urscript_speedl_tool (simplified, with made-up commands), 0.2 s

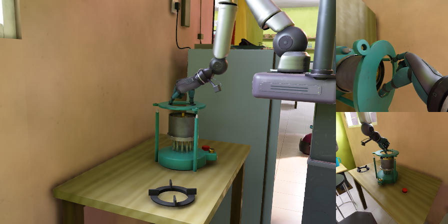R 56 196 1310, -24 80 55, -94 -5 -33, 67, tips 22 -14 122, 21 92 126, 7 43 74, -10 40 66, -21 39 59. Base. Camera 470, 0 18 98, 100 -2 0

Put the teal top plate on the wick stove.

speedl(in_tool([0.007, -0.011, 0.002, 0.00, 0.00, 0.00]), a=5)
rq_move(0)
set_thumb([0.000, 0.000, 0.000])
set_index([0.000, 0.000, 0.000])
set_middle([0.000, 0.000, 0.000])
set_ring([0.000, 0.000, 0.000])
set_little([0.000, 0.000, 0.000])
set_base([0.000, 0.000, 0.00])
